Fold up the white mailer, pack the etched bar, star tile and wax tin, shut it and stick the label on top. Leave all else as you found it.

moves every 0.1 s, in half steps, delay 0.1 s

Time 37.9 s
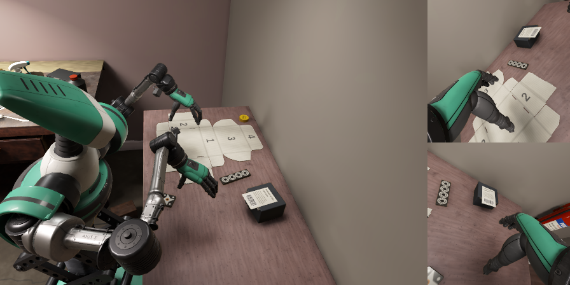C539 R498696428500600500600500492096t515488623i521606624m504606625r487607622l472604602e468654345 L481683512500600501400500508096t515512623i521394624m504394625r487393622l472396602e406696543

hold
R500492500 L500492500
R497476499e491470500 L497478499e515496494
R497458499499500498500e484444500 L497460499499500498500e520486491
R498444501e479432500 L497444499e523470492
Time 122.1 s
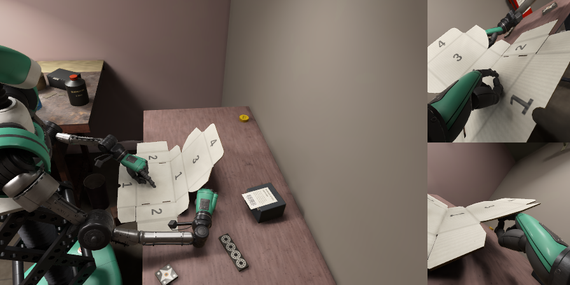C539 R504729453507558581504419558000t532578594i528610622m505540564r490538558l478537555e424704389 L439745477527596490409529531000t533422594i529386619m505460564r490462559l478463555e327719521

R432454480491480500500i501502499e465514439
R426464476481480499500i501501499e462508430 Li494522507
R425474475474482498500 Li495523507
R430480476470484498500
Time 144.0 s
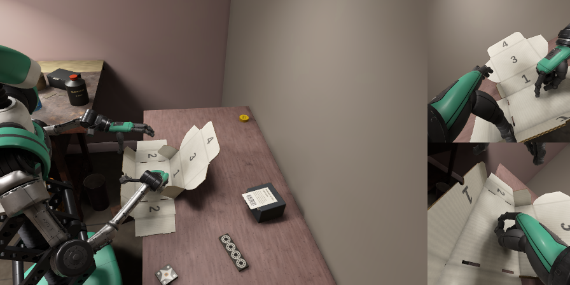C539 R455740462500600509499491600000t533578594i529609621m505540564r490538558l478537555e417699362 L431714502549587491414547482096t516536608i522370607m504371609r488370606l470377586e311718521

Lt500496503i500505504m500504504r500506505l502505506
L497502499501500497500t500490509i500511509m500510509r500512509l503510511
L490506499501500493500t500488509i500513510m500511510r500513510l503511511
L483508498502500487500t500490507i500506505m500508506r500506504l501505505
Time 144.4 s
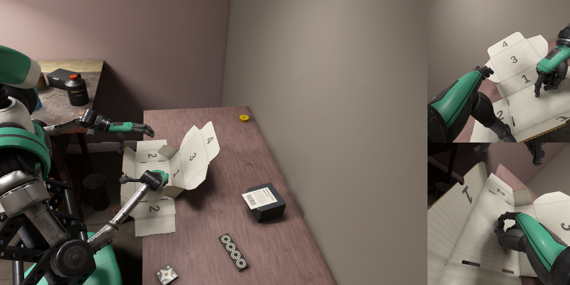C539 R455740462500600509499491600000t533578594i529610621m505540564r490538558l478537555e417699362 L431714502550586491414548483096t515532611i521375612m504374612r488375610l471380590e310718521

L479510495503500485500t500493504i500505504m500506504r500504503l500503502
Ri499483505 L477510495504500482500t500498502i499504502m500502501l500501501
L477512495504500482500t500508495i500503502m500501501r500501501
L478514496502500483500t500503498i500501500m500501501r500501501
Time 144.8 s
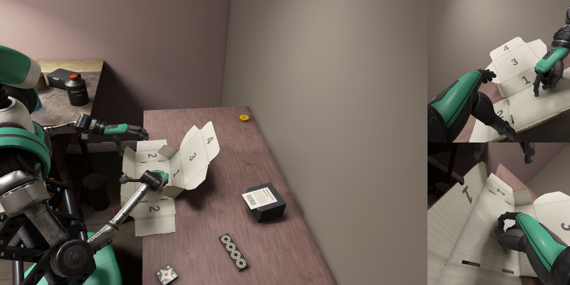C539 R455740462500600509499491600000t533578594i529610621m505540564r490538558l478537555e417699362 L427715501559581493419557484096t515522618i521384619m504383620r488383616l472387596e300717518

L485516497502500483500t500498501
L497522499503500485500t500497501m500501500
L515526503t500497502
L535520506500500500500t500490503i500505502m500503500
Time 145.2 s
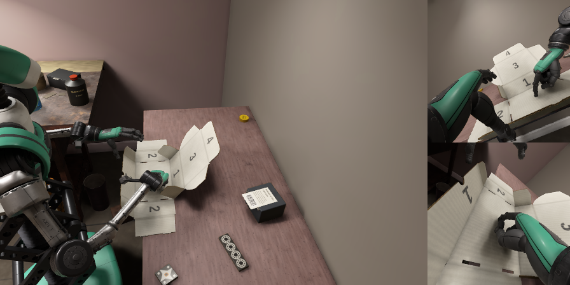C539 R454740462500600508499492600000t533578594i529610621m505540564r490538558l478537555e417699362 L423718500568573494427567486096t516523617i521385619m504384620r488384616l472387596e291715512

L552512508499500510500t500501499i500500501m499500500
L563504511495502521500t499500500i500499500m500499500
L567500514495502528500t501503499
L564502518495500528500t499499500
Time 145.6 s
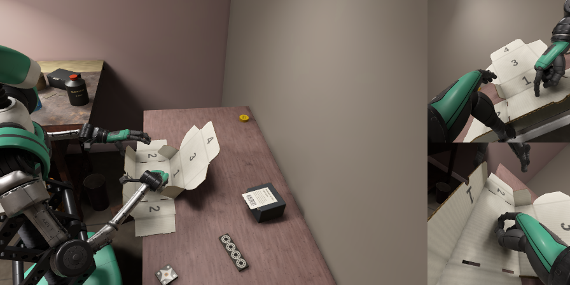C539 R454740462500600508499492600000t533578594i529610621m505540564r490538558l478537555e417699362 L432721501564577493423562485096t516523617i521386620m504385620r488384617l472387596e302718516

L561506517495500525500t501499500
L556506515496500522500t501498500
L549506515495500521500
Ri500483504 L538508511496500522500
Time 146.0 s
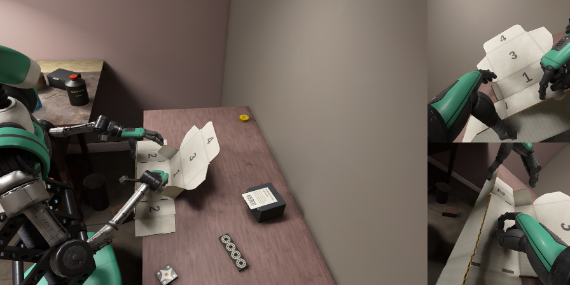C539 R454740462500600508499492600000t533578594i528610622m505540564r490538558l478537555e417699362 L443722504548587490413546483096t518523617i521385619m504384620r488384617l472387596e320718522

L527514508495500525500
L520516503495500528500t498498501
L515518499496500530500
L512520498495500532500
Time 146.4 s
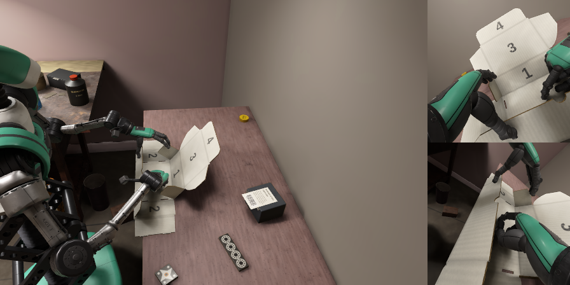C539 R455740462500600508499492600000t533578594i528610621m505540564r490538558l478537555e417699362 L448724505532594487406529482096t519522617i521385619m504384620r488384617l472387596e332716525

L512520498495500532500t500498500
L512520496493500533500
L509520495495500532500
L505518493495500528500t502499500r501501500
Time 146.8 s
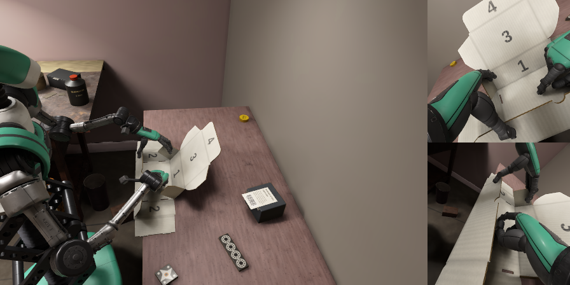C539 R455740462500600508499492600000t533578594i528610621m505540564r490538558l478537555e417699362 L448728505510598483402506481096t517521617i521385619m505384620r487383616l472387596e343714525

L498516492496500522500m499501500
L488514491497500515500m498501500r502502500
L481514490500500509500r503503501
L476516490501500506500
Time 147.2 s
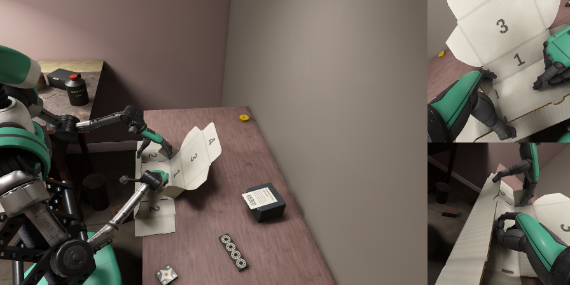C539 R455740462500600508499492600000t533578594i529610621m505540564r490538558l478537555e417699362 L447729503494598480402490481096t518521617i521385619m505385620r485381615l472387596e349711524

L476516490501500506500r504506502
Ri500484504 L476518490501502506500t500500501r505507503
L476520490504502507500r506508503
L476522490504502507500t500501501r506509504
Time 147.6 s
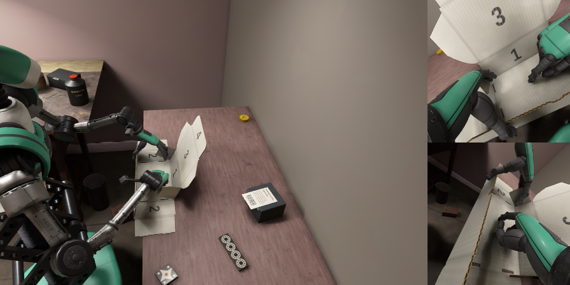C539 R455740462500600508499492600000t533578594i529610621m505540564r490538558l478537555e417699362 L442731502491598483403488481096t519521617i521385619m505385620r484380614l472387596e346712524

L478522489504502507500r507509504
L478524489507502508500t500499500r507510504l500499499
L481522490507502508500m497500500r508510504
L486520491t501498500m497500501
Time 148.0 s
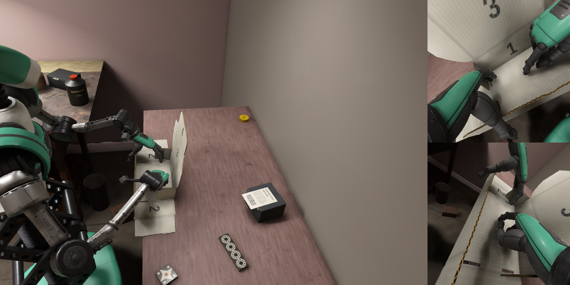C539 R455740462500600508499492600000t533578594i529610621m505540564r490538558l478537555e417699362 L438734500487598488403485481096t519523618i521385619m505385620r485383616l472387596e344713524

L491516496500502504500l500499500
Lr507507502
Lt501500500m497500500r508506502
hold
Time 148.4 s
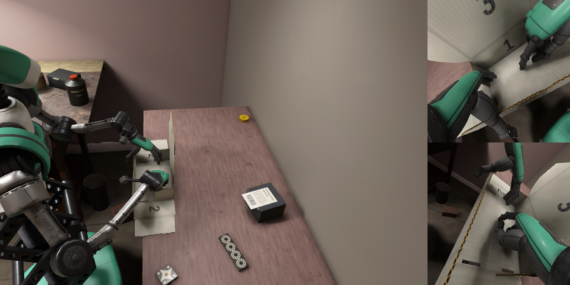C539 R455740462500600508499492600000t533578594i529610621m505540564r490538558l478537555e417699362 L435735500485598491403483481096t519521618i521385619m505385621r486386617l472387596e344713524

Lt501501500r508505501
hold
L499510498t500501500m496500499
Ri500483505 L499506498r508504501
L500504496
L498502496t499499500r508504501
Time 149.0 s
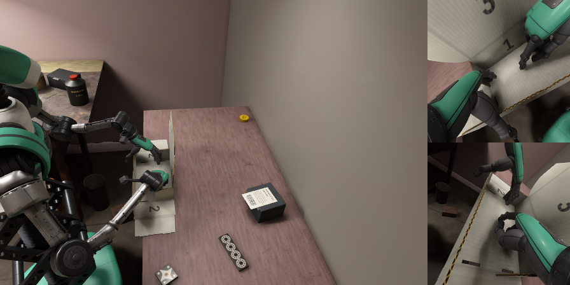C539 R455740462500600508499492600000t533578594i529610621m505540564r490538558l478537555e417699362 L435735500484598491403483481096t519522618i521385619m504384620r487385617l472387596e344713524

R494526494 L496502497
L496502497t500499500
L496502497t502500501r509504500
L495502496m496501501
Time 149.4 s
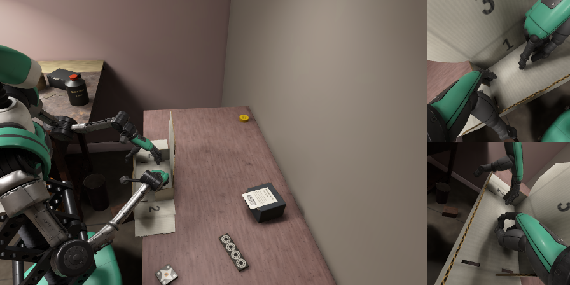C539 R455740462500600508499492600000t533578594i529610622m505540564r490538558l478537555e417699361 L435735500483598491403482481096t518521617i521385619m504384620r487384617l472387596e344713524

L496502497
Lt499499500
Lm496502501
Lt498499500r510505501
L498504496t499499500
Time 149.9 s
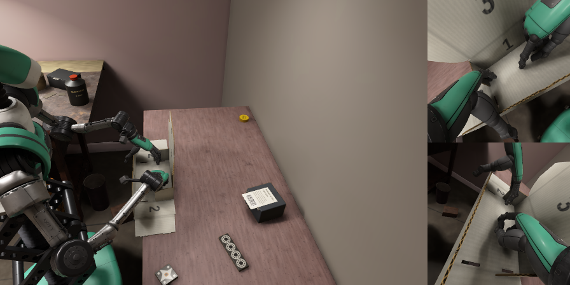C539 R455740462500600508499492600000t533578594i529610622m505540564r490538558l478537555e417699362 L435735500483598491403482481096t519522618i521385619m504384620r487384616l472387596e344713524

L498508496m496502500
Ri499484504 L499514498r510504501
L499518498
L499524498t501500500
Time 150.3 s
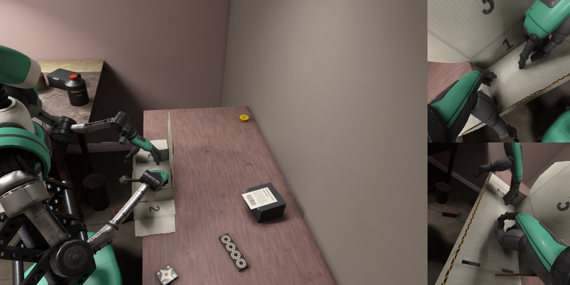C539 R454740462500600508499492600000t533578594i529610622m505540564r490538558l478537555e417699362 L435735500484598491403482481096t518521618i521385619m504385620r487385616l472387596e344713524

L499526498
L499528498
R497528495 Lt500501500m495501500r511504501
L499528498
L499530498m495500500
